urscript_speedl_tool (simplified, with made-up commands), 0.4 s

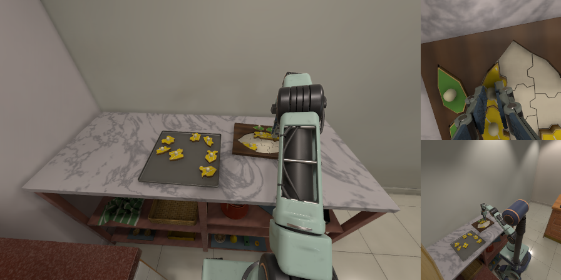R 343 533 643, 1 100 0, -8 0 -100, 16. Base. Camera 583, 0 67 74, 100 0 0

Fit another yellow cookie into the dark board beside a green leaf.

speedl(in_tool([0.000, 0.000, 0.000, 0.00, 0.00, 0.00]), a=5)
rq_move(205)
set_base([0.000, 0.000, 0.000])
